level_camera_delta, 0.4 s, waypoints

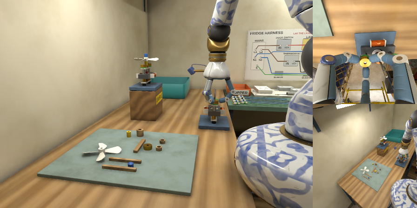R 212 194 808, -1 100 0, 72 1 69, 26, tips 0 -22 132, 19 8 133, -16 12 132. Base. Camera 290, 0 24 97, 100 1 0

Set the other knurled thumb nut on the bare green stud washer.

R489427490500500500502t500500500i500501500m498499500 B500500500
